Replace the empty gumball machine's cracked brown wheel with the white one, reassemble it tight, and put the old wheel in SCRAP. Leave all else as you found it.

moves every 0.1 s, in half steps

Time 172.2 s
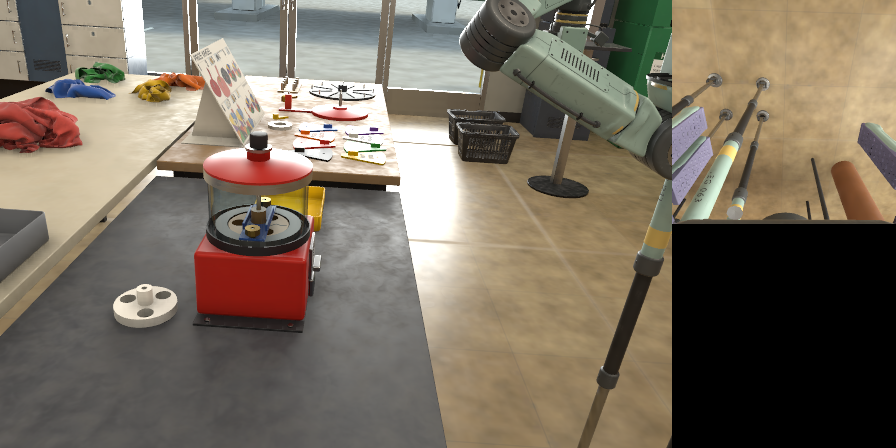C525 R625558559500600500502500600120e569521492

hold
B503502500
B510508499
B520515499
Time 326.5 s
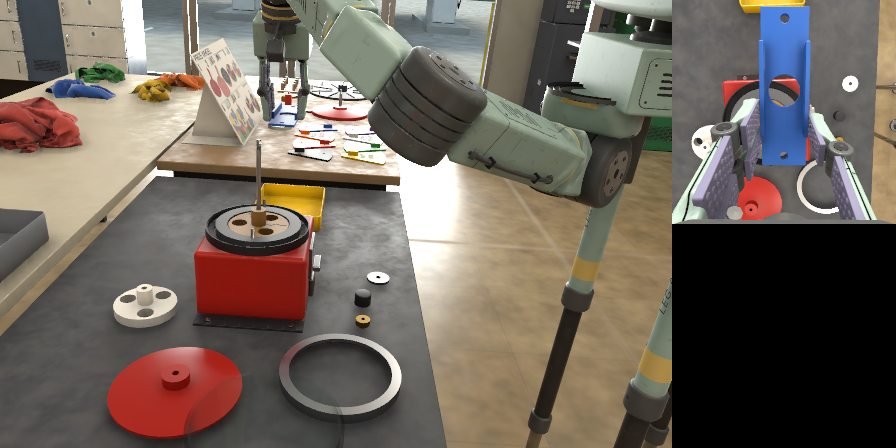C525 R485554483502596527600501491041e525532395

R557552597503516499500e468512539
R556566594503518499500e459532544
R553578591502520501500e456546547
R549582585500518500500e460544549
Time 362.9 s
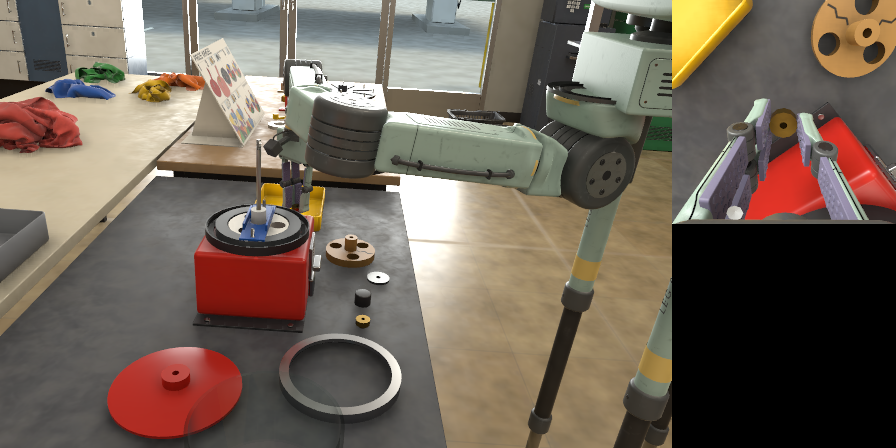C525 R488609513499600500573501432023e507547423

R463426430501476498500e522464448
R458432420498476499500e525468445
R458442420498478499500e526472450
R462452427498482499500
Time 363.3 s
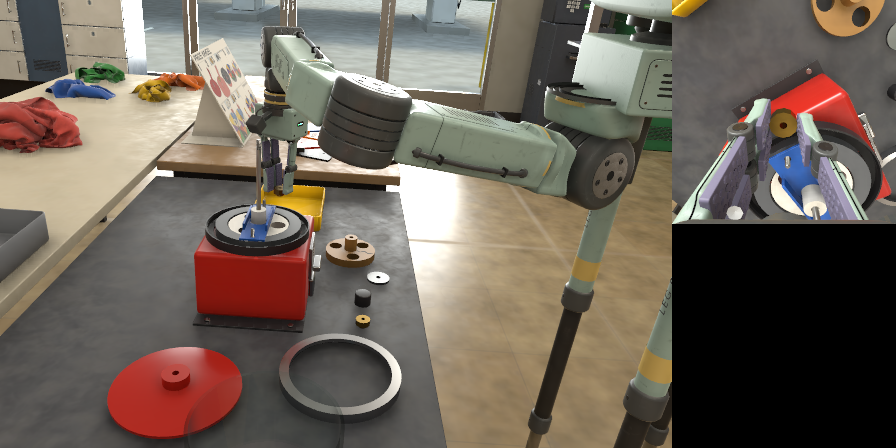C525 R480594498500600500584500446023e512541412

R468468443500490500500
R478484457
R488502476
R494514489
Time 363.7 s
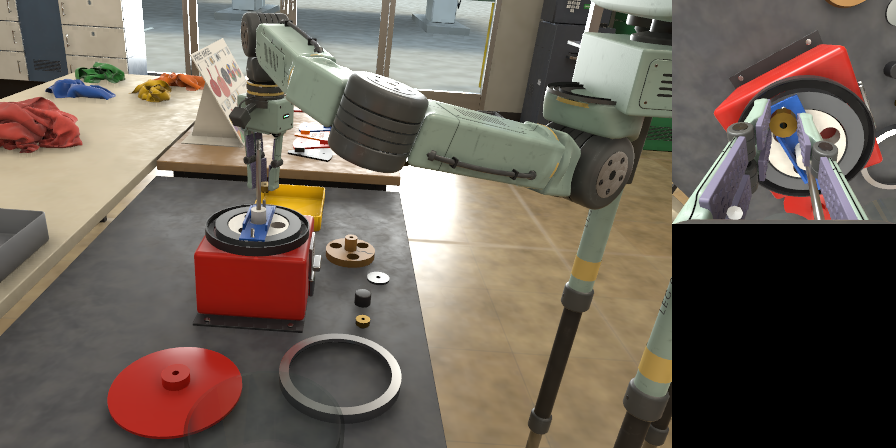C525 R474588487500600501587500451023e515540407

R497512497498498499500
hold
R502500501
hold
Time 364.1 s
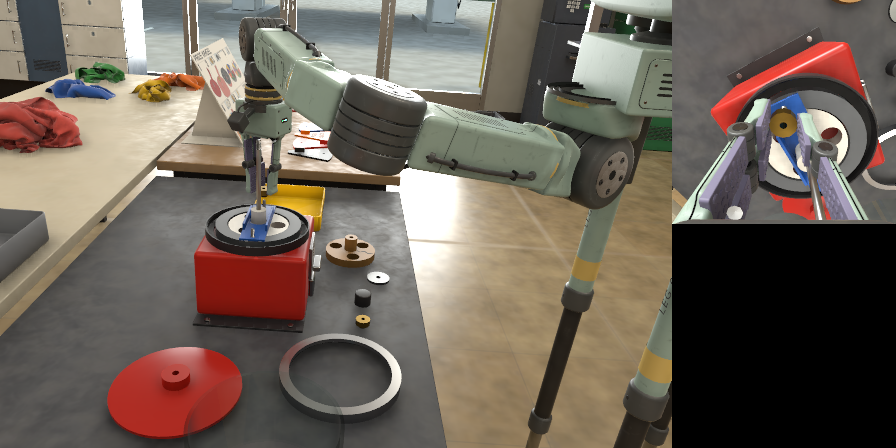C525 R474590486500600500588499452023e515541407

hold
R500502500
R500506500
R500510500
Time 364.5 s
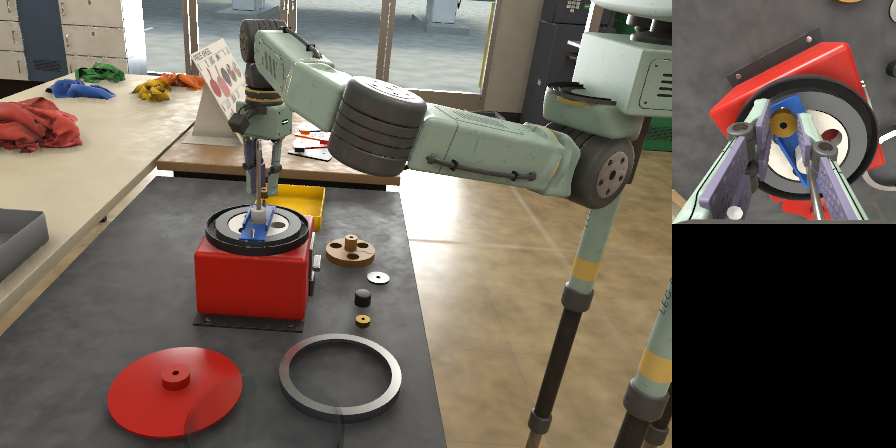C525 R474591486501600500588499452023e515541407

R500514500
R500514500
R500514500e501500496
R500512500
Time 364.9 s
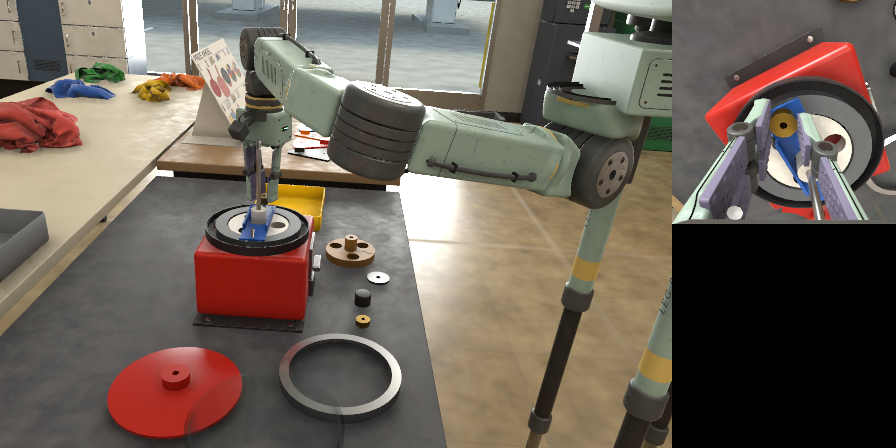C525 R474594486501600500588499452023e514542406

R500510500
hold
hold
R500502500500502500500
R500502500500510500500
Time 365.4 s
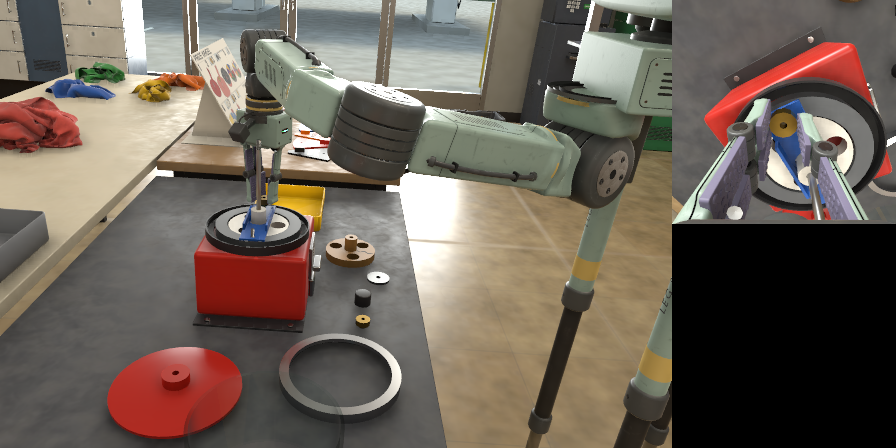C525 R474595487500600500587500452023e514542406

R500502500500544500500
R500502500500582500500e499514497
R500502500500602500500
R500502500500606500500e499514497
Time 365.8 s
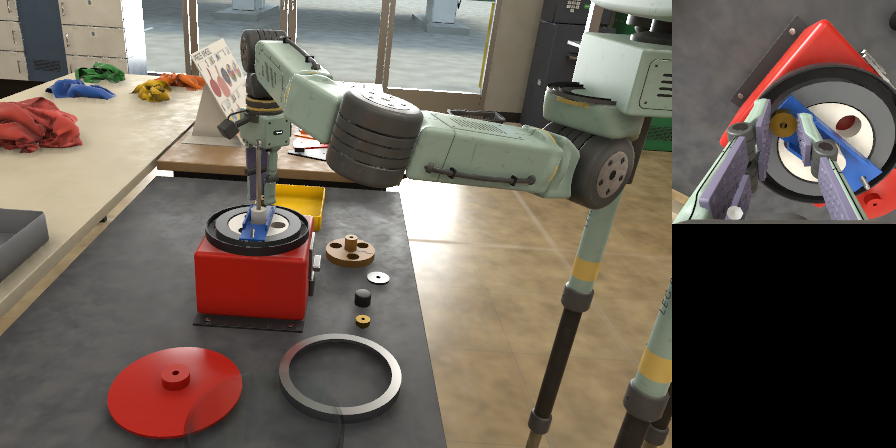C525 R474595487500600500562500422023e514545406

R500502500502608501500
R500502500502610501500e499514497
R500502500500606500500
R500502500500606500500
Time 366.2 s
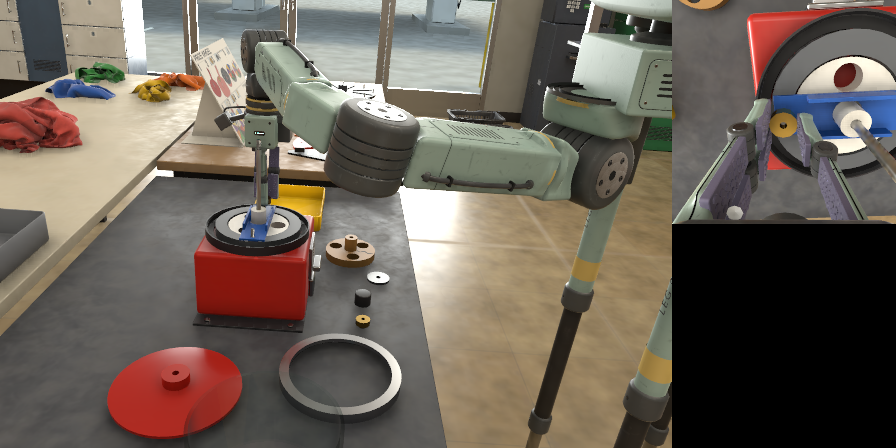C525 R474595486500600500482500402023e513547406

R500502500500608500500e498514499
R500502500500602500500
R500502500500566500500
R502502501500518500510
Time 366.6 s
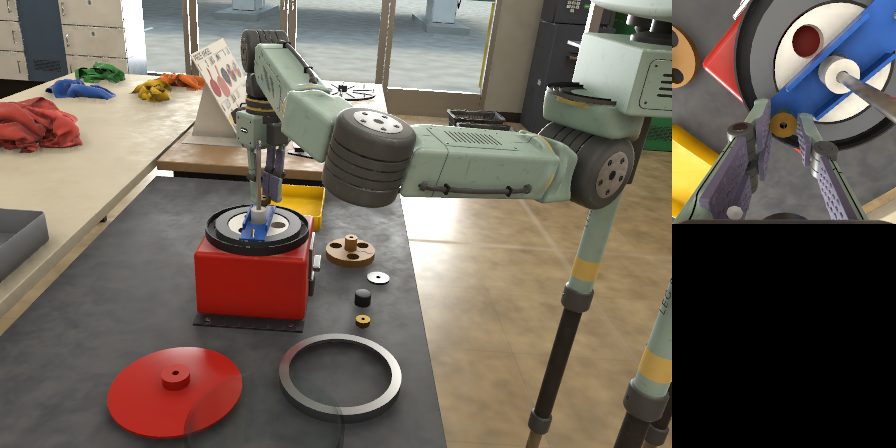C525 R474595486500600500426500433023e513550407

R502502501500460500506e500494500
R500500500500418500500
R498498499500396500500e503486499
R500500500500394500500e506482496
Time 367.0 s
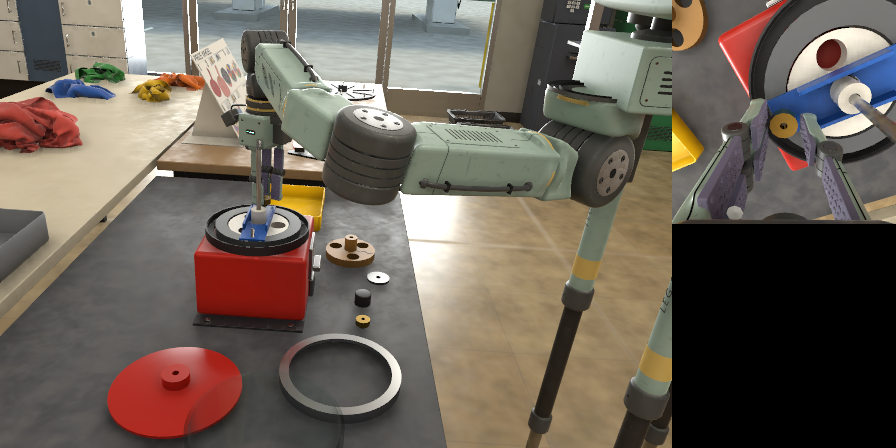C525 R474595486500600500463500407029e513549407

R500500500500392500500
R500498500500392500500e503486499
R500498500500394500500
R500500500500394500500e506480496
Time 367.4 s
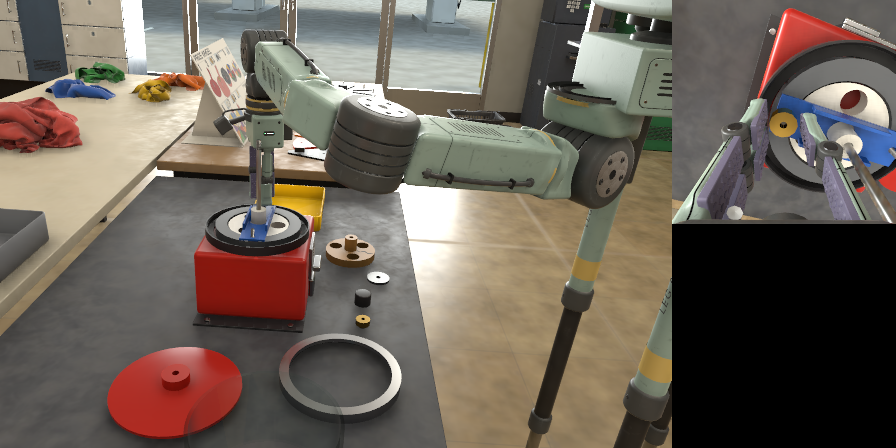C525 R474595486500600500538500408029e514546406

R500502500500392500500
R500500500500398500487e505482498
R499498502502436501500
R500500500500484500500
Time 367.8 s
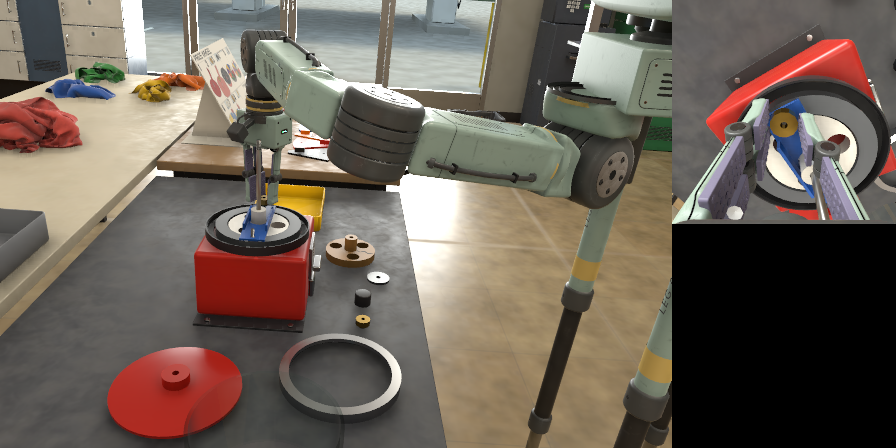C525 R474595487500600500586500450024e514542406

R500500500500540500500
R500500500500582500500e497510501
R500500500500604500500
R500500500500606500490e498514499
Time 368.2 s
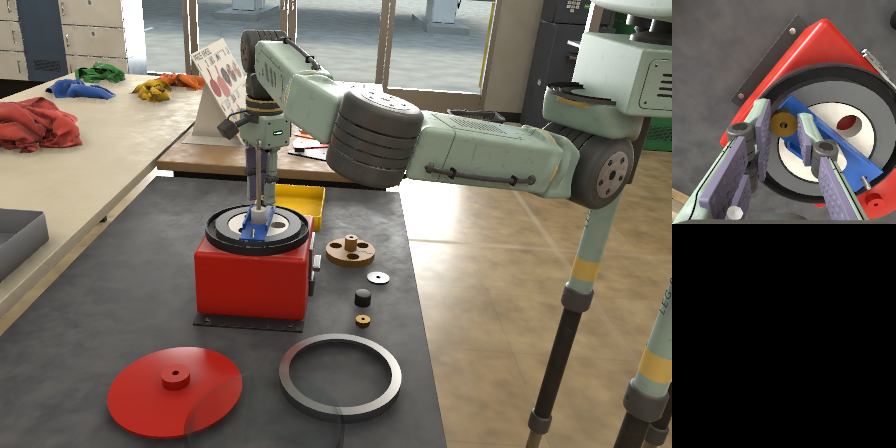C525 R474595486500600500554500416023e514545406

R500500500500606500500
R500500500500606500500e498512499
R500500500500606500500
R500500500500608500500
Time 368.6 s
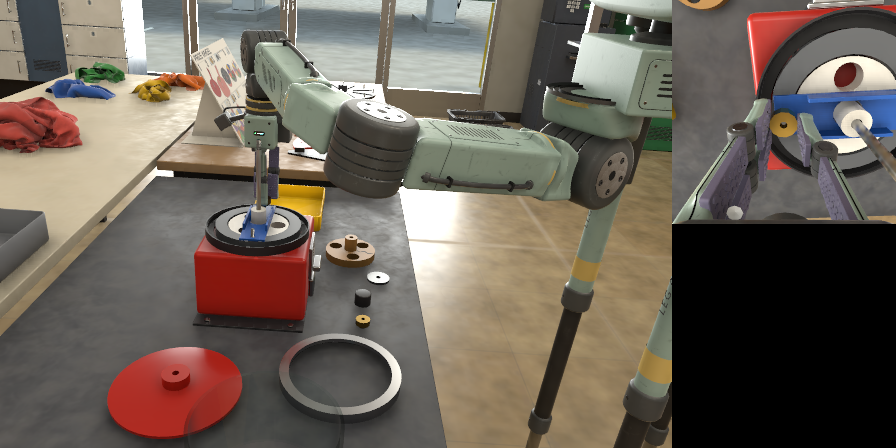C525 R474595486500600500491500400023e513548406

R500500500500606500500e497514501
R502500501500598500500
R502500501500564500500
R502500501500518500510
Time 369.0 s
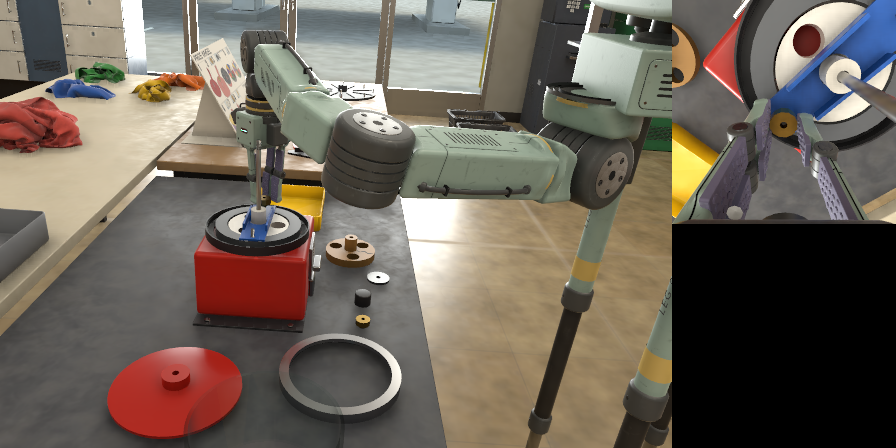C525 R474595487500600500426500433023e513551407

R500500500500462500506e503488497
R500500500500418500500
R500500500500396500500
R500500500500392500500e503486499
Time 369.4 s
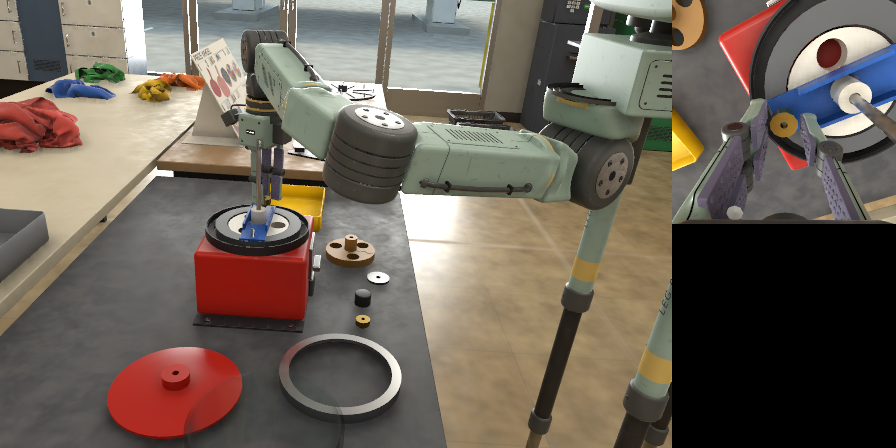C525 R474595487500600500454500411029e513549407

R500500500500392500500
R501498498500392500500e503484499
R500500500500392500500e503486499
R500500500500392500500e504480500
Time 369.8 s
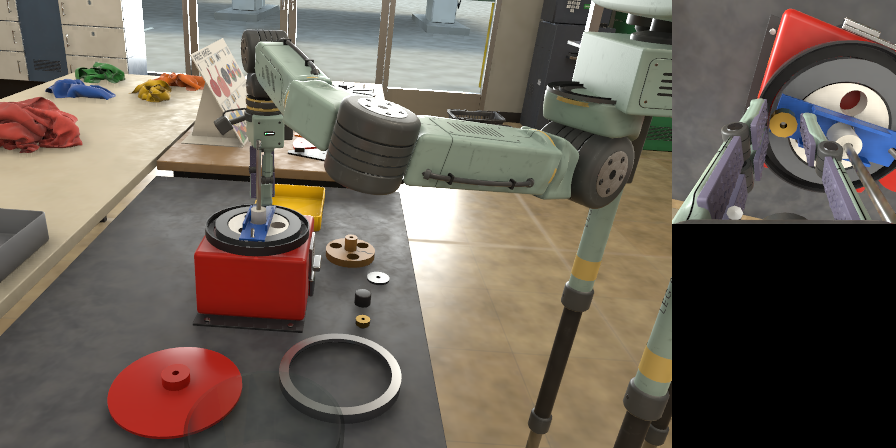C525 R474595486500600500538500408029e514546406

R500502500500392500500
R500500500500402500487e505482498
R500498500502438501500
R500500500500484500500
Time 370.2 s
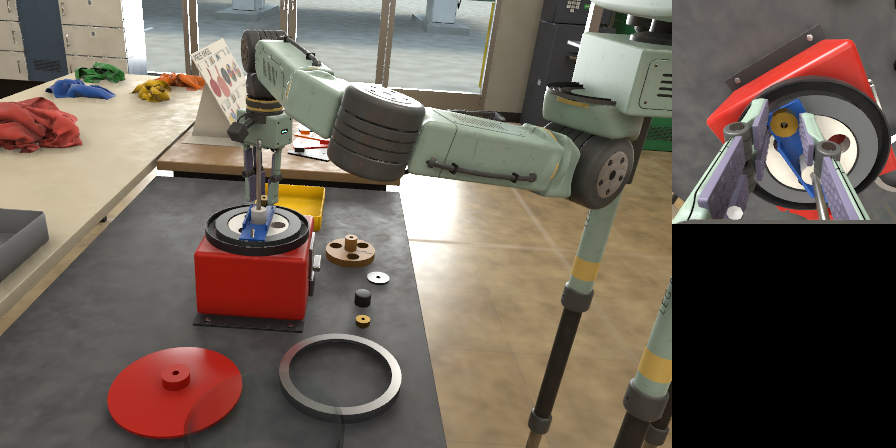C525 R474595487500600500586500450024e515542406

R500502500500540500500
R500502500500582500500e495516502
R500502500500604500500
R500502500500608500490e498514499
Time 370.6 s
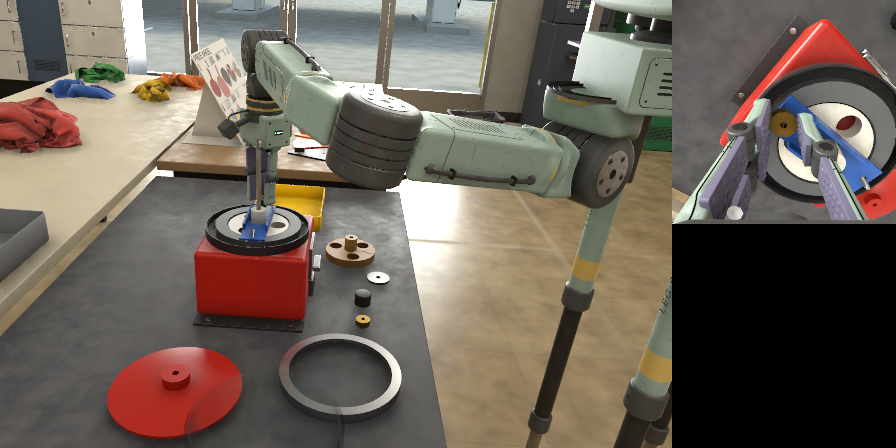C525 R474595486499600500555500416023e514545406

R500502500500608500500
R500502500500606500500e497512501
R500502500500606500500
R500502500500606500500
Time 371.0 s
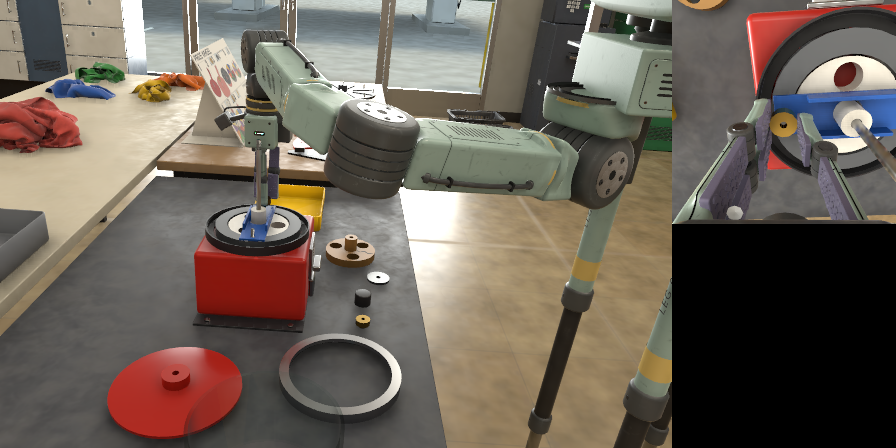C525 R474595486500600500481500402023e513548406

R500502500498606499500e497514503
R500502500500600500500
R500502500500562500500
R502502501500516500510
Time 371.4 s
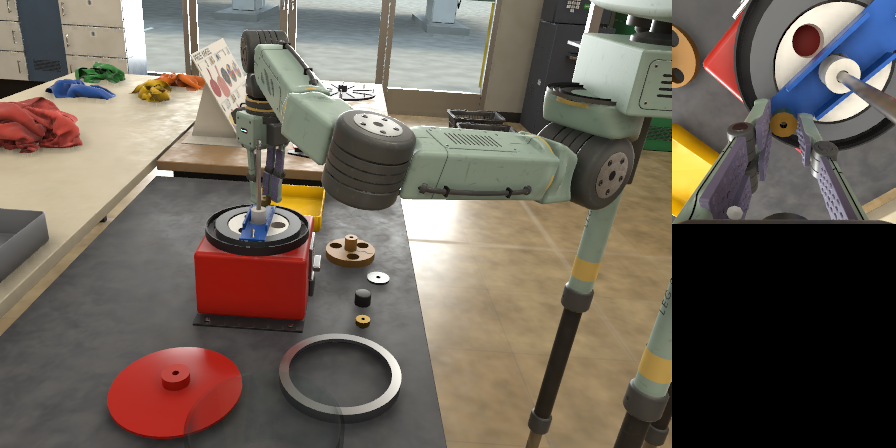C525 R474595486500600501427500431023e513551407

R502500501500460500506e503488499
R500500500500418500500
R498498499500398500500e503484499
R500498500500394500500
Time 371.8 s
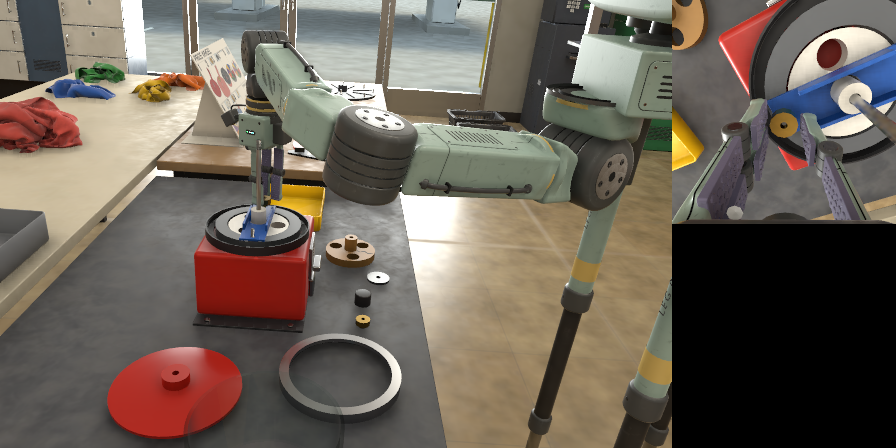C525 R474595487500600500463500407029e513549406

R500500500500392500500e503484499
R500502500500394500500
R500500500500392500500e502484501
R500500500500392500500e504478500
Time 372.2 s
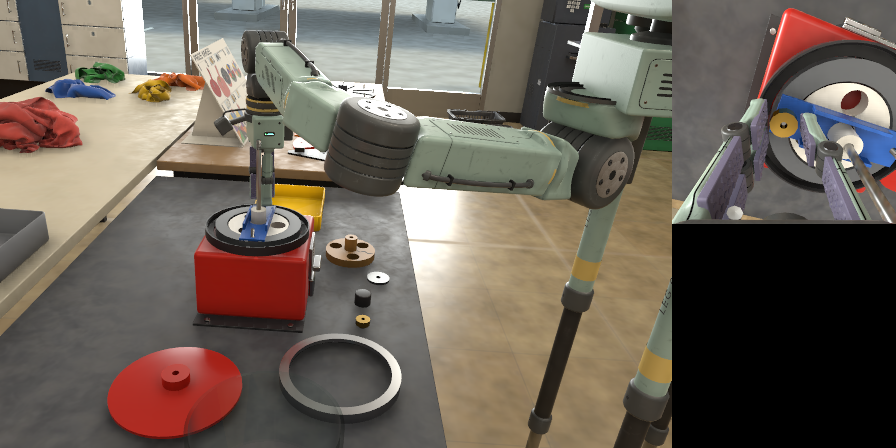C525 R474595487500600500538500408029e514546406

R500500500500392500500
R500500500501402498500
R500500500502436501500e503490499
R500500500500474500500
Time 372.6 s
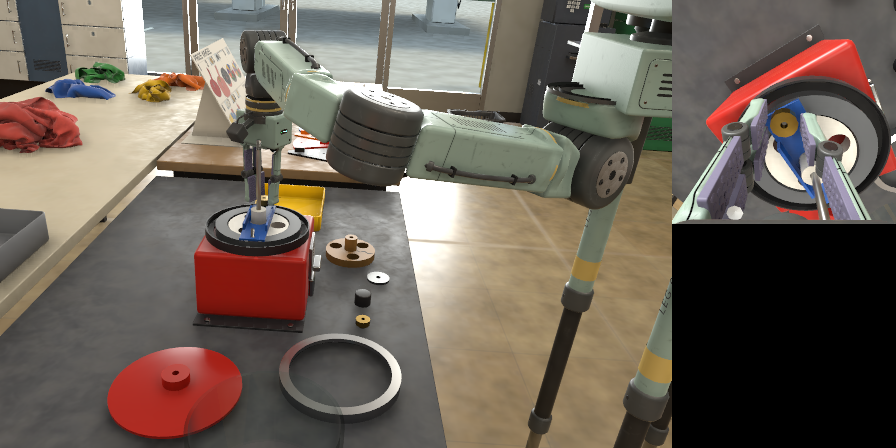C525 R474595487500600500585500447029e514543406

hold
hold
R500502500500502500487
R500500500500510500500
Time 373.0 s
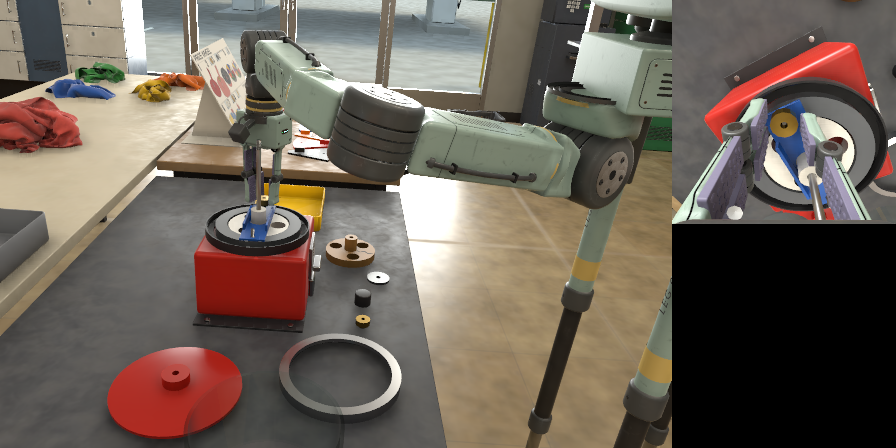C525 R474595487500600500587500451028e514543406

R500500500500544500500
R500500500500582500500e499512497
R500500500500602500500
R500500500500606500500e499514497
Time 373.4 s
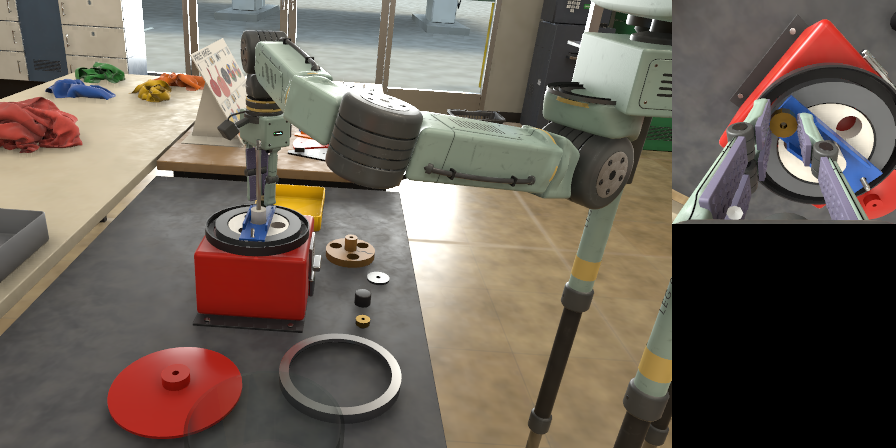C525 R474595486500600500555500417023e514545406

R500500500500608500490
R500500500500606500500e498514499
R500500500500608500500
R500500500500608500500e498512499
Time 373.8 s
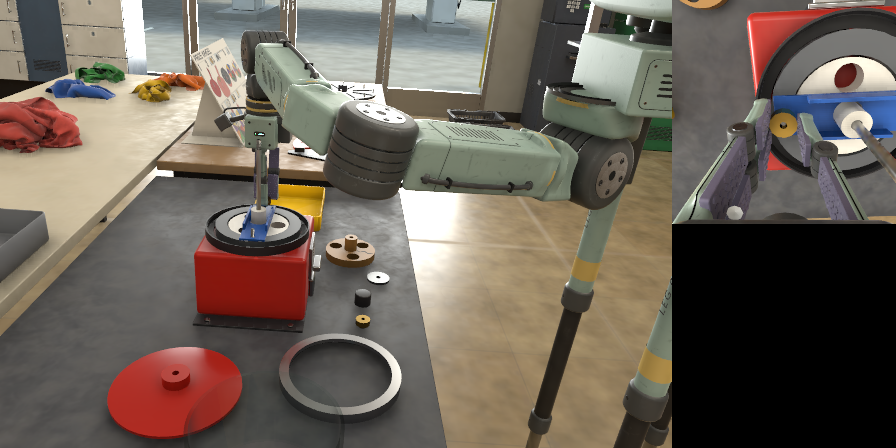C525 R474595486500600500482500402023e513548406

R500500500500608500500
R500500500500600500500e497512503
R500500500500566500500
R502500501500518500510
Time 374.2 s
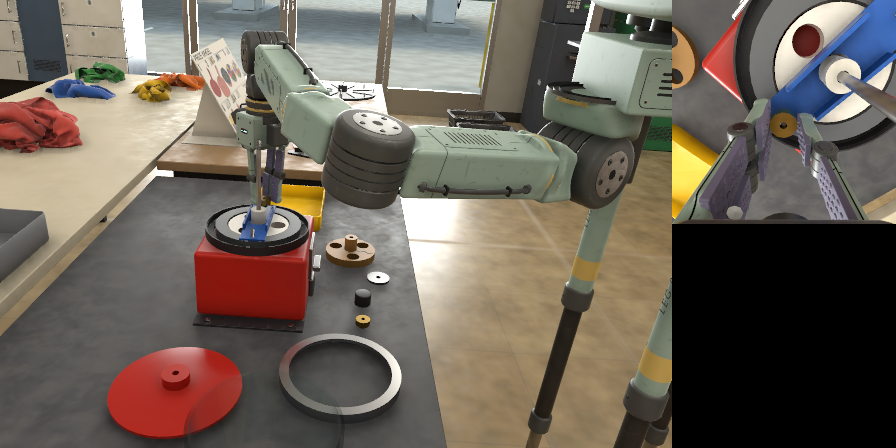C525 R474595486500600500425500433023e513551407

R502500501500460500506e503490497
R500498500500418500500
R498498499500396500500
R500498500500394500500e503486499
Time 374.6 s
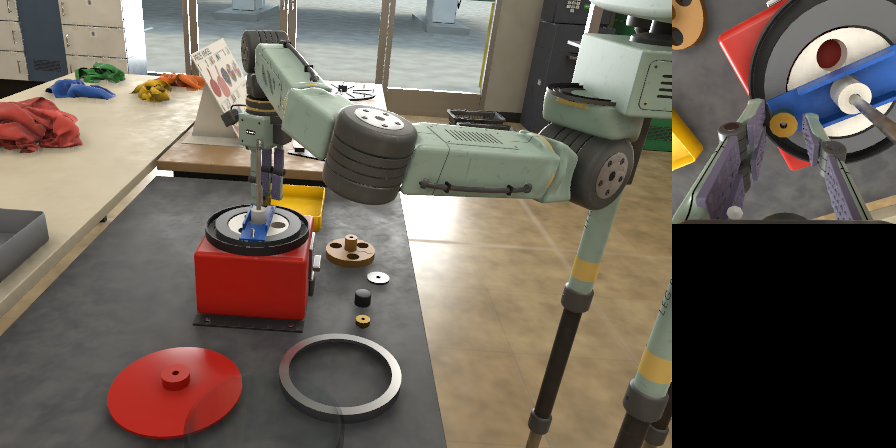C525 R474595486500600500463500407033e513549407

R500500500500392500500
R500500500500392500500e503484499
R500500500500392500500e503484499
R500500500500394500500e505480498
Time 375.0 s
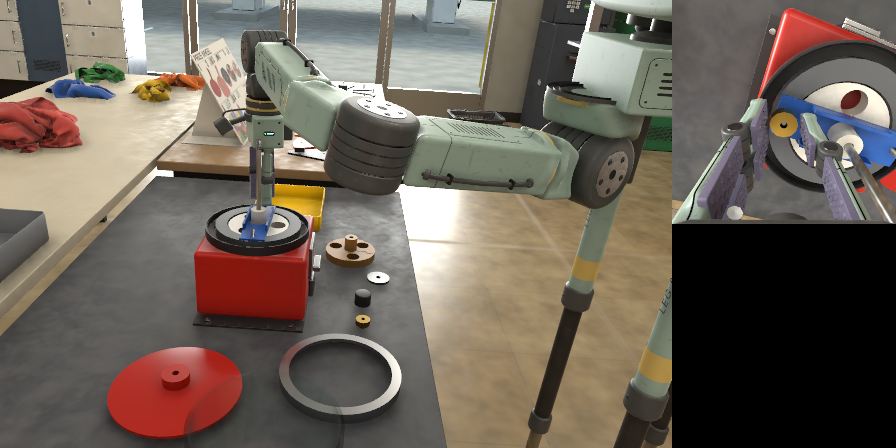C525 R474595487500600500538500407029e514546407

R500502500502392501500
R500502500500402500487e506484496
R500500500500434500500
R500500500500482500500
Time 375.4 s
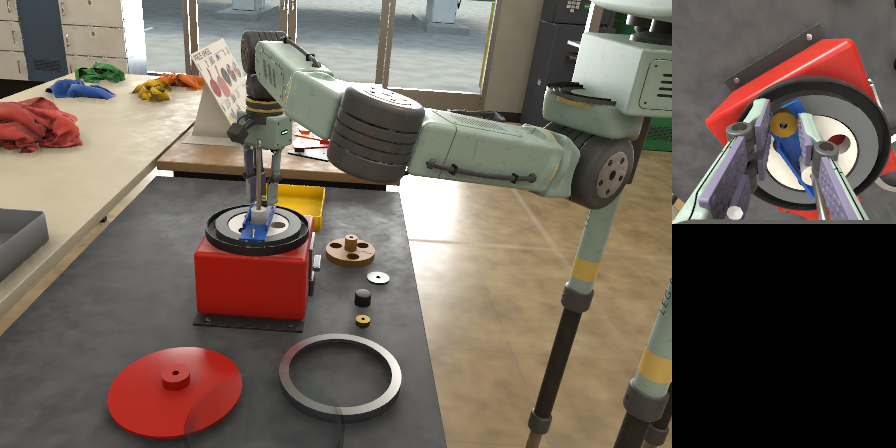C525 R474595486500600500586500450024e514543406

R500500500500540500500
R500500500500582500500e499512497
R500500500500602500500
R500500500500608500490e495518502
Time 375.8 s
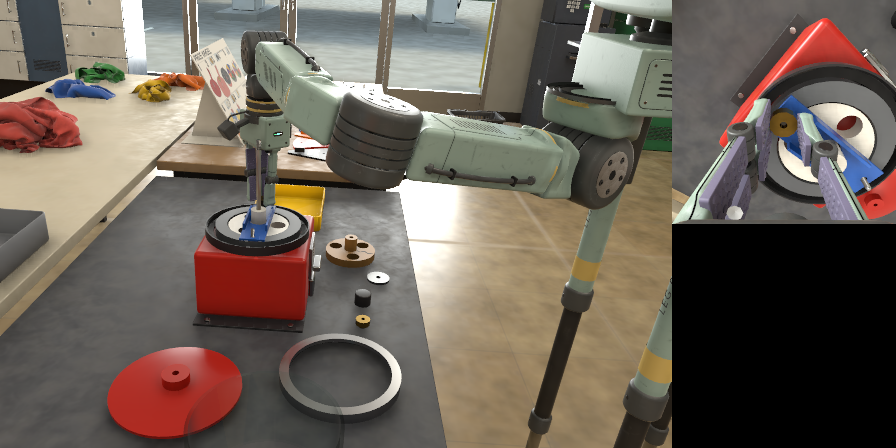C525 R474595486500600500562500422023e514545406

R500500500500606500500
R502500501500608500500e497512501
R502500501500606500500
R502500501500606500500e497512503
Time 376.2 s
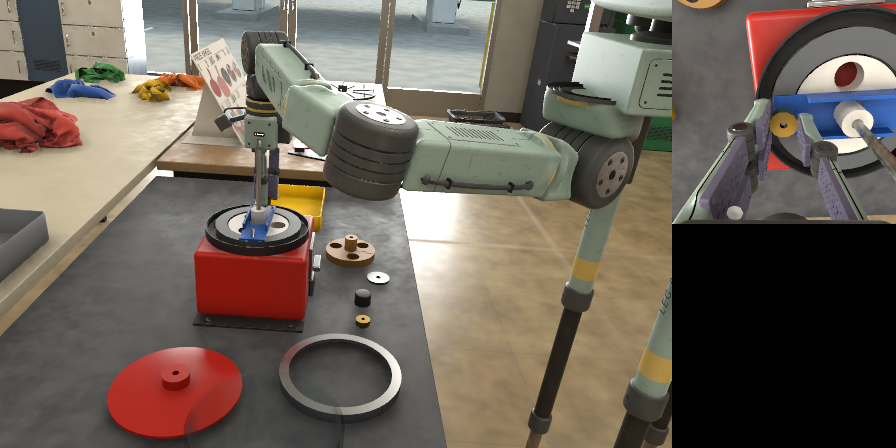C525 R474595487499600500481500402022e513548406

R502500501500606500500
R502500501500602500500e497510503
R502500501498564499500
R503500499498516499510
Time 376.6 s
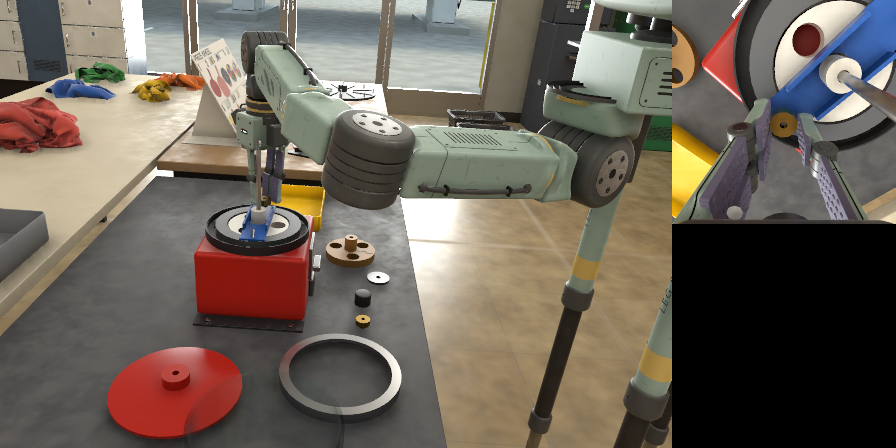C525 R474595487500600500425500433022e513551407

R503498499500460500506
R503498499500418500500e503488499
R500498500500398500500
R498498499500390500500e501484503
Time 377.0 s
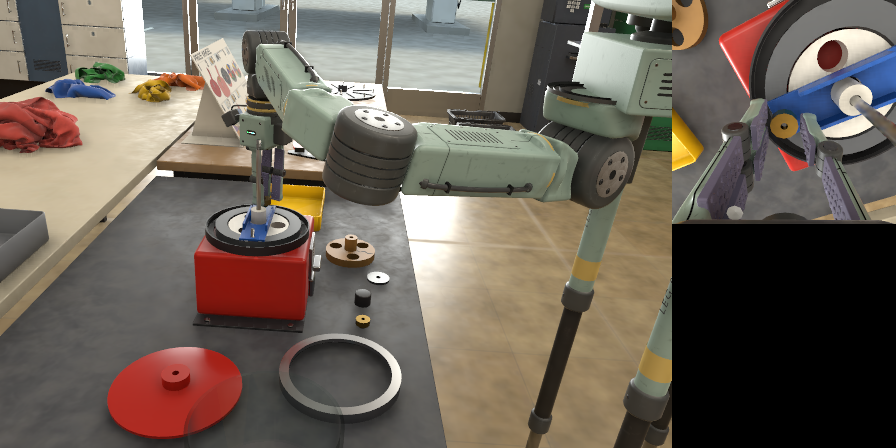C525 R474595486500600500464500407029e513549406

R498500499500394500500e502484501
R500500500500394500500e505478498
R500500500501392498500
R500500500500392500500e502486501
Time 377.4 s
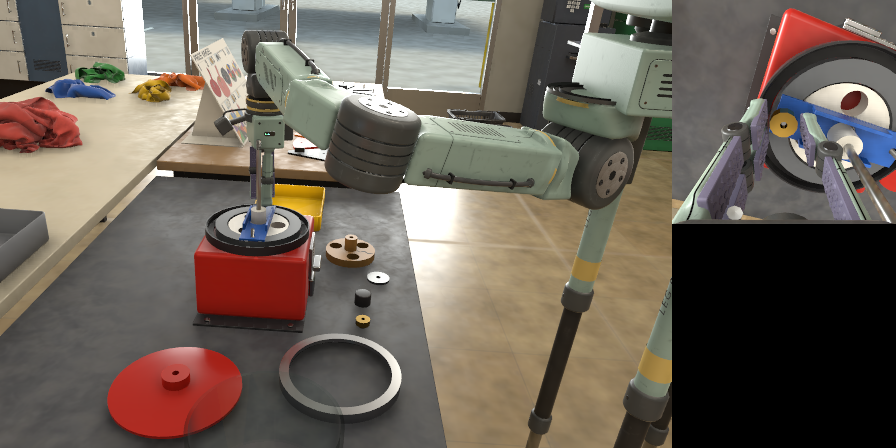C525 R474595487500600500538500408029e514546406

R500502500500394500500e502486501
R500502500500402500487
R500502500500438500500e503492499
R500500500500482500500
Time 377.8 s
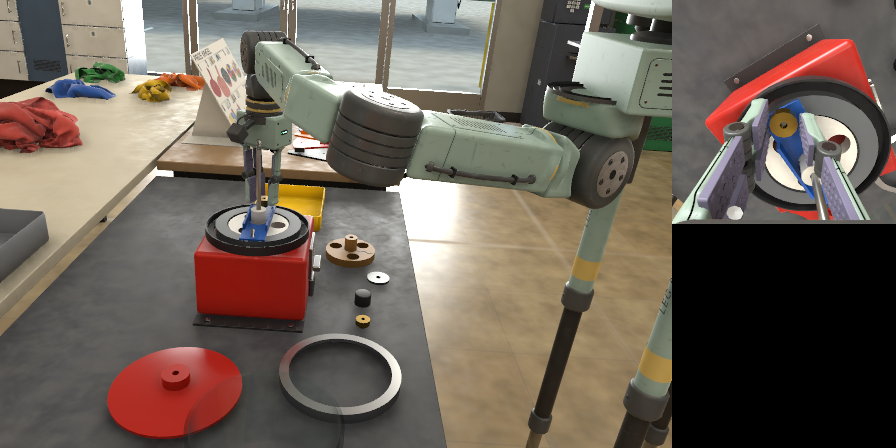C525 R474595486500600500586500449024e514543406

R500500500500538500500
R500500500500582500500e498512499
R500500500500602500500
R500500500500608500490e498512499
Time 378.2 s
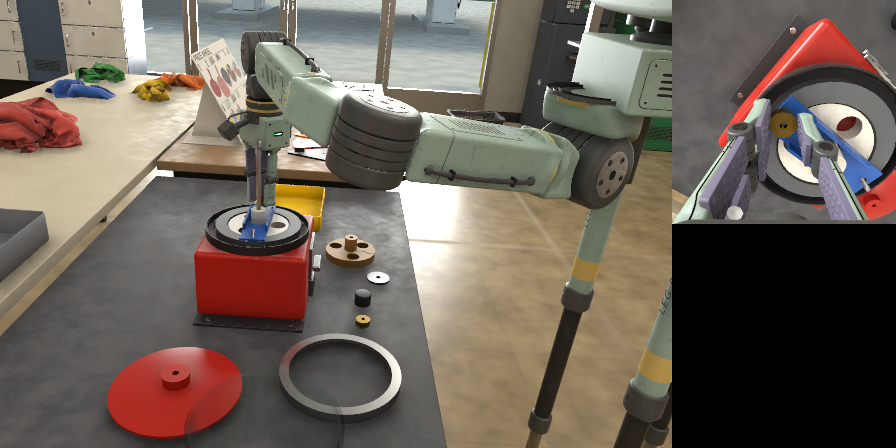C525 R474595486500600500555500417023e514545406

R500500500500610500500
R502500501500608500500e498512499
R502500501500608500500
R502500501500606500500e497512501
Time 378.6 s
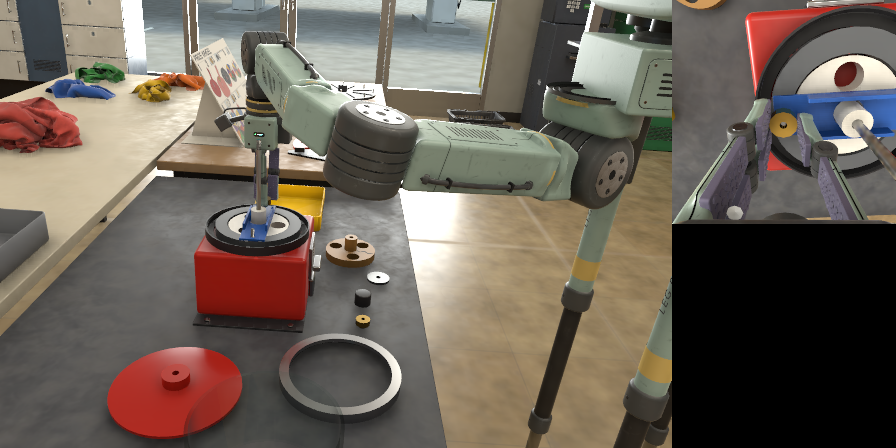C525 R474595486499600500481500402023e513548406

R502500501500606500500
R502500501500600500500e497512503
R502500501500564500500
R502500501500516500510
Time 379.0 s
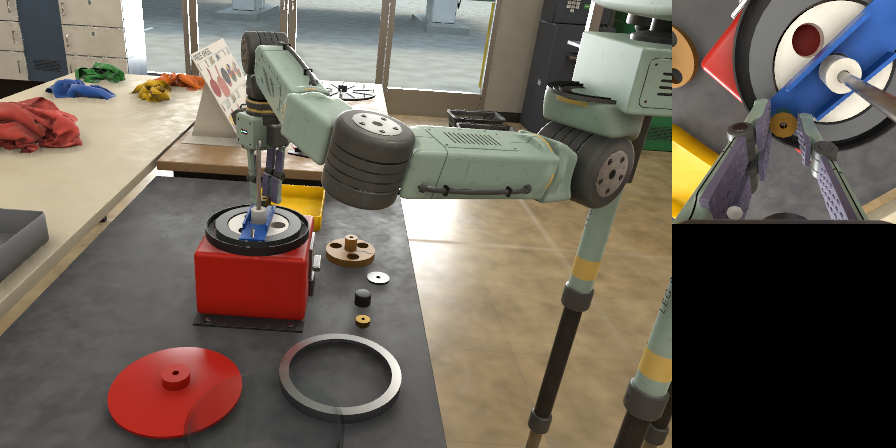C525 R474595487499600500425500433023e513551407

R503498499501460498506e503490499
R500496500500418500500
R498496499500398500500
R500498500500394500500e503484499
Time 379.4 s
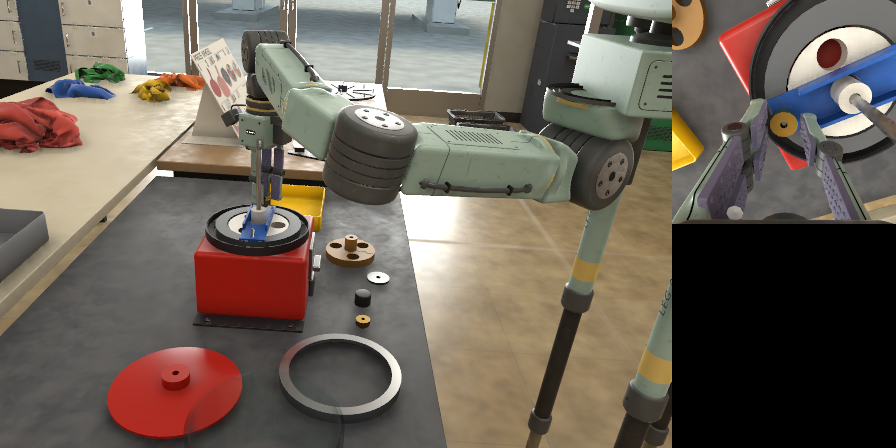C525 R474595487500600500463500407029e513549407

R500500500500392500500
R500500500500394500500e503484499
R500502500500394500500
R500500500500394500500e505482498
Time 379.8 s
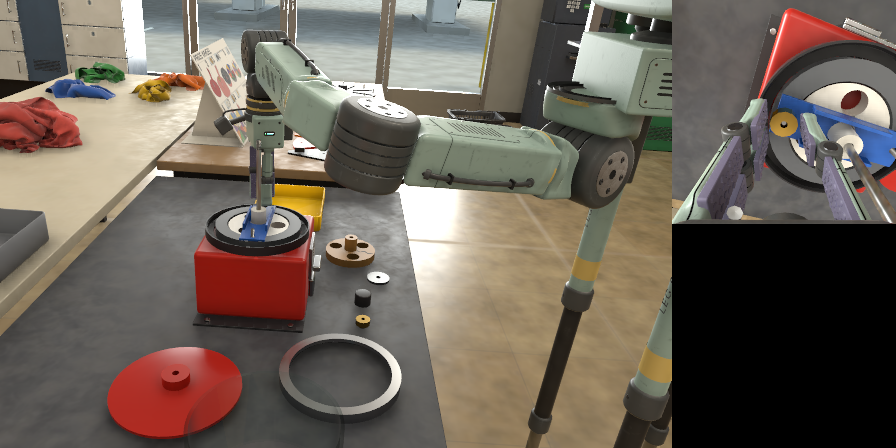C525 R474595487500600500538500407029e514546406

R500502500500392500500
R500502500500400500500e505482498
R500502500500436500500
R500500500500474500500
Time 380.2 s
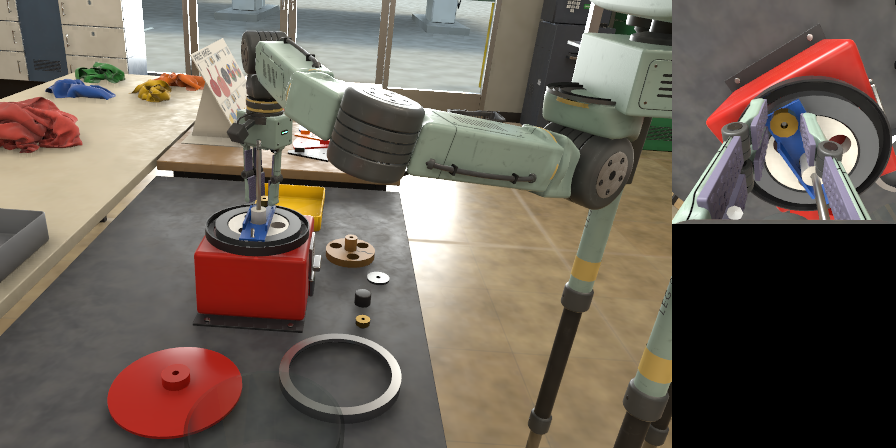C525 R474595487499600500586500449029e514543406

hold
hold
R500500500500502500487
R500500500500508500500
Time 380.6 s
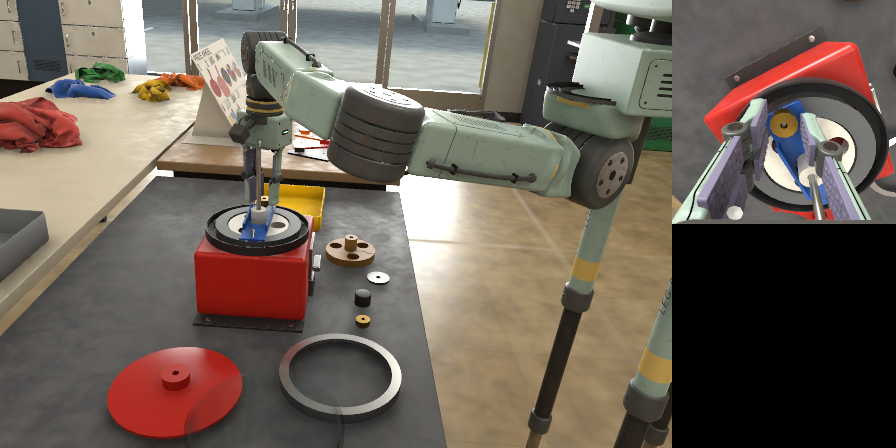C525 R474595487500600500587500451029e514543406

R500500500500544500500
R500500500500582500500e499512497
R500500500500602500500
R500500500500606500500e499514497
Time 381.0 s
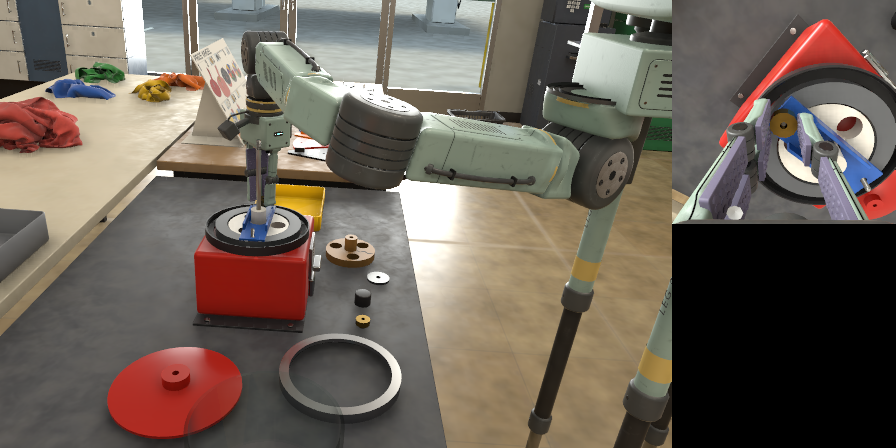C525 R474595487500600500555500417023e514545406

R500500500500610500500
R500500500500606500490e498514499
R500500500500606500500
R500500500500606500500e497512501
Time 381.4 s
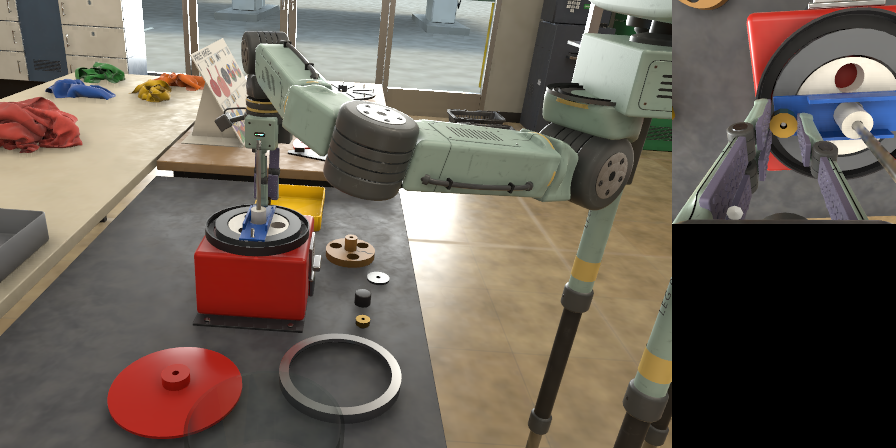C525 R474595486500600500481500402023e513548406

R500500500500608500500
R500500500500600500500e497512501
R500500500500564500500
R500500500500518500510
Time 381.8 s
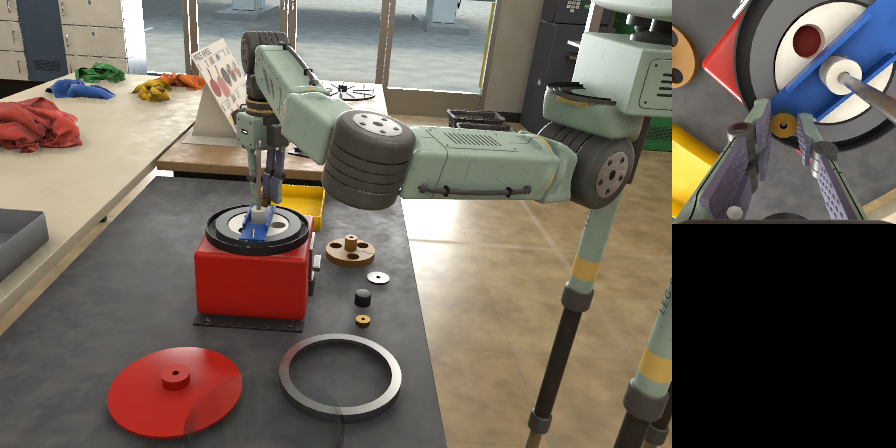C525 R474595486500600500426500433022e513551406

R500498500500460500506e499494502
R500498500500418500500e502484501
R500498500500398500500
R500500500500394500500e502488501
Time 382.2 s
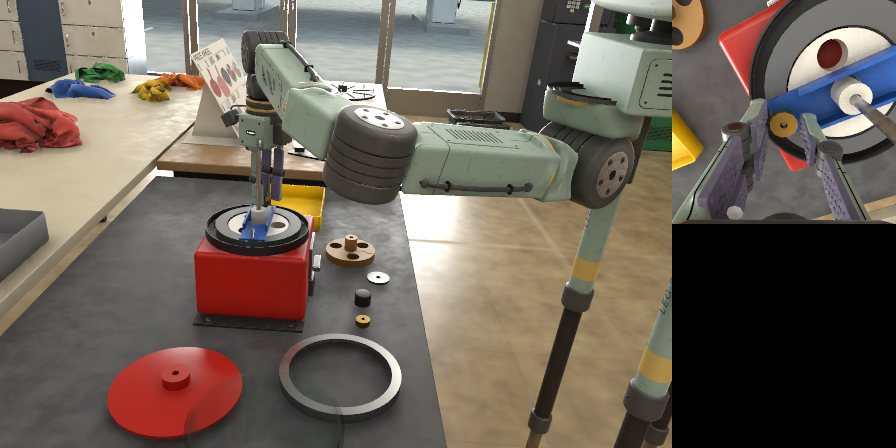C525 R474595487500600500463500407029e513549406

R500498500500392500500
R500500500500390500500e502484501
R500500500500394500500e506480496
R500500500500396500500
